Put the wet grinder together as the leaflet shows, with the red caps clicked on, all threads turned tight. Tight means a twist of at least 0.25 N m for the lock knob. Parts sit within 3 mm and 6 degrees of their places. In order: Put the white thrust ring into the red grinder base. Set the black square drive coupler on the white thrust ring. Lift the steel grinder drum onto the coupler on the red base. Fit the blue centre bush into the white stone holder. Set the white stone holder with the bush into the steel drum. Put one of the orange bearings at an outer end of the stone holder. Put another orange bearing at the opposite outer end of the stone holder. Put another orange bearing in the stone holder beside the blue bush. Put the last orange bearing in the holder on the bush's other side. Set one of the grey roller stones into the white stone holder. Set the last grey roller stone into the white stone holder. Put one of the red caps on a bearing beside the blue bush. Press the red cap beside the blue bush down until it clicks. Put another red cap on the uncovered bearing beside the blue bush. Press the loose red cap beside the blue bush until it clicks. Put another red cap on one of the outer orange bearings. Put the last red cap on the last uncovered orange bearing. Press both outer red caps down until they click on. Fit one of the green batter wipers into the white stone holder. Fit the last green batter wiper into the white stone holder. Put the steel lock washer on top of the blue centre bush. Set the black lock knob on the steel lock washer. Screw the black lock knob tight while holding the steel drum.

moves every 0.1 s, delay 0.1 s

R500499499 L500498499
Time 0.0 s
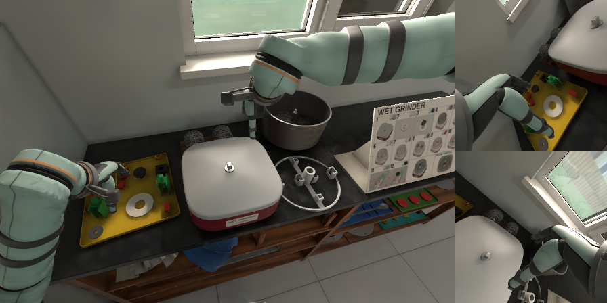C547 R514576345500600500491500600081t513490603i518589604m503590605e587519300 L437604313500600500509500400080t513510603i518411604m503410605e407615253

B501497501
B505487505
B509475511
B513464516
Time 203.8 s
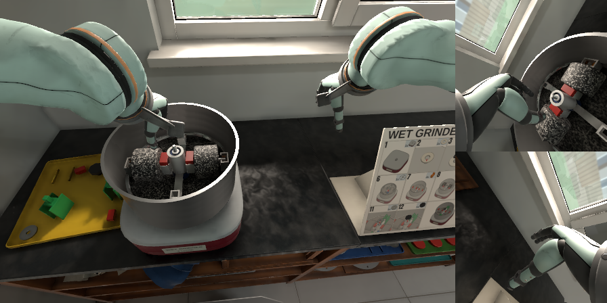C549 R558570338526596503492499600081t513489603i518589604m503589605e615527279 L464570319484599503489502401024t513486604i512435605m505463562e401510274

L438495517500518502500
L439498516500518502500
L445507515500516502500
R501499499 L451519514500515502500
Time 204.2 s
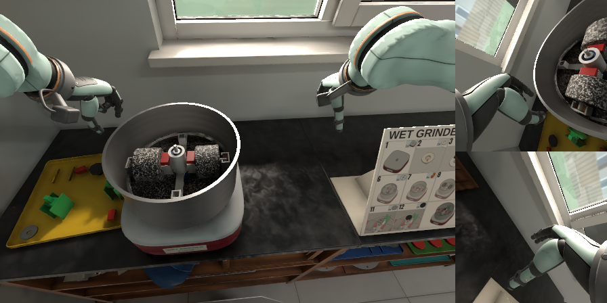C549 R559570338526596503492499600081t513489603i518589604m503589605e616527279 L438569327484599507463501407024t513486604i512435605m505463562e381522256

L455532514501514502500
L457542513501513502500
L458545511500512502500
L457546511500513501500
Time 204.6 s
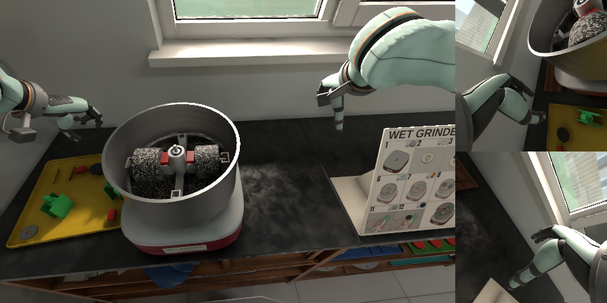C549 R559570338526596503492499600081t513489603i518589604m503589605e616527279 L418585333484598510445500416024t513486604i512435605m505463562e374530247

L457545512501513501500
L458545512501513502500
L458545511501513502500
L458546511501512502500
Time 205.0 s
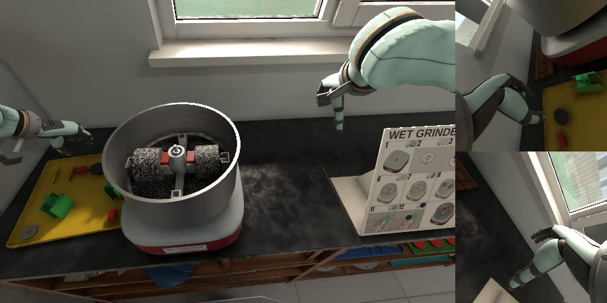C549 R559570338526596503492499600081t513489603i518589604m503589605e616527279 L399605338486598513430499428024t513486604i512435605m505463562e372539249

L460545511501512502500e506535519
L464542510501512502500
L476534507502508502500
L488526503501504501500
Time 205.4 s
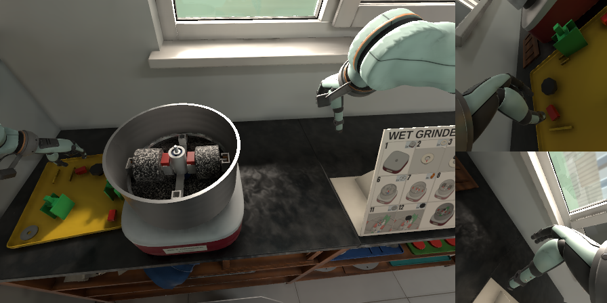C549 R559570338527596503492499600081t513489603i518589604m503589605e616527279 L382625343487598516419499441024t513486604i512435605m505463562e375555256

L496513501e505518506
L500503500500501501500
hold
hold
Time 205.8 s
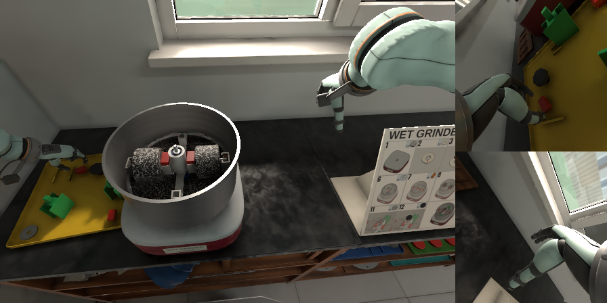C549 R559570338527596503492499600081t513489603i518589604m503589605e616527279 L380631344487598517418499443024t513486604i512435605m505463562e376562258

hold
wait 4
L503497499
hold
hold
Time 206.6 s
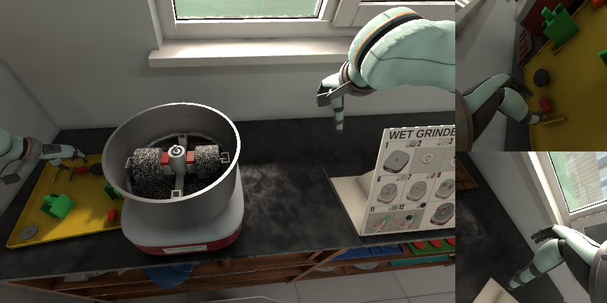C549 R559570338527596503492499600081t513489603i518589604m503589605e616527279 L380630344487598517418499443024t513486604i512435605m505463562e376562258

hold
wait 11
L500503499501501500500
L500508499502502499500
L500511499e504516502
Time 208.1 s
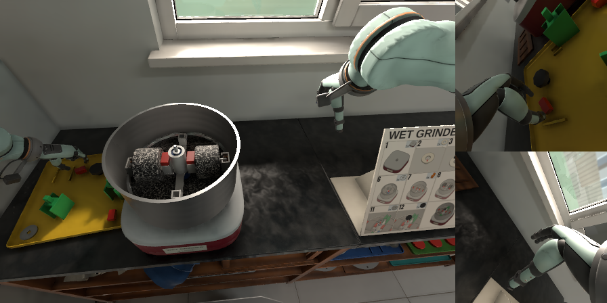C549 R559570338527596503492499600081t513489603i518589604m503589605e616527279 L380631344487598518417499444024t513486604i512435605m505463562e376562258

L500512499501501500500
L500508499
hold
hold
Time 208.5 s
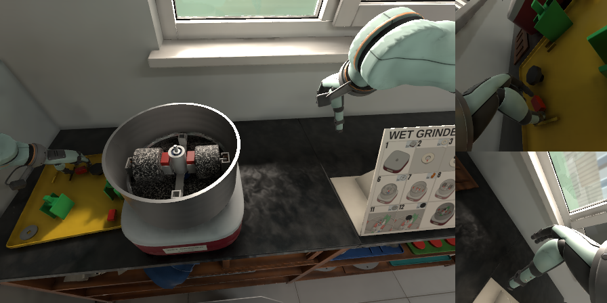C549 R559570338527596503492499600081t513489603i518589604m503589605e616527279 L380636344488597519416501445024t513486604i512435605m505463562e378567258

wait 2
L501499499t500499500i500501500
L501500499t500494500i500507500
Lt500495500i500506500
Lt500495499
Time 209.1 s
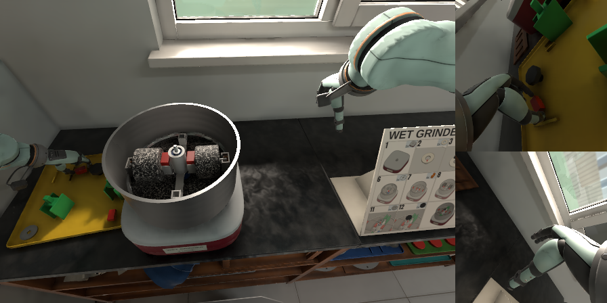C549 R559570338527596503492499600081t513489603i518589604m503589605e616527279 L380637344488597519417500445022t513485604i512436605m505463562e378568258

Lt500499500
Lt500499500i500503500
Lt500494499i501509498m500500498
L500496499t501488498i502513497m500500497
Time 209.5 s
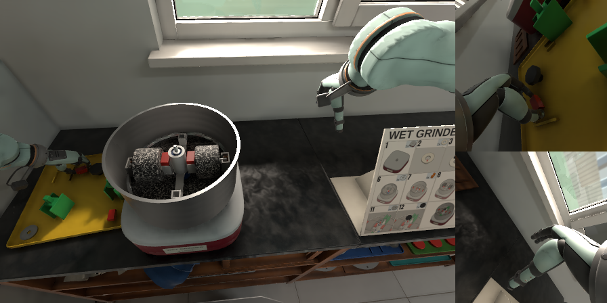C549 R559570338527596503492499600081t513489603i518589604m503589605e616527279 L380637344488597519417500445017t513482604i513440605m505463562e378568258

L500486499t501487497i502513497
L502474498t501486497m500500497
L508463496500497500500
L515456493499493500500i501513497m500500497
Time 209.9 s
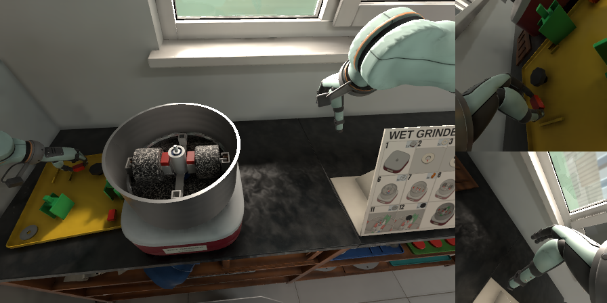C549 R559570338527596503492499600081t513489603i518589604m503589605e616527279 L380631344488597520417500445015t513481604i513442605m505463559e376564257

L526454489499489500500
L536454485500485500500
L540455483500483500500m500500498
L541455483499482499500
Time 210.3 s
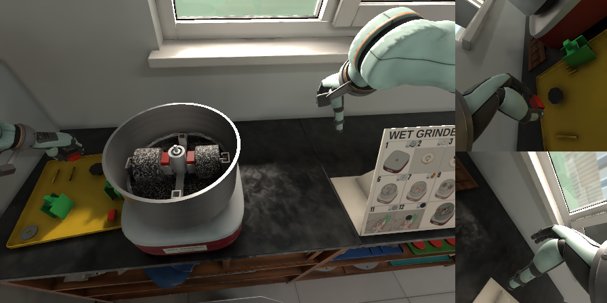C549 R559570338527596503492499600081t513489603i518589604m503589605e616527279 L390613340484597517427499432015t513480604i513442605m506463556e372548249

L541454484499482499500
L541455484499482499500m500499498
L540455484499482499500
L540455484500482499500
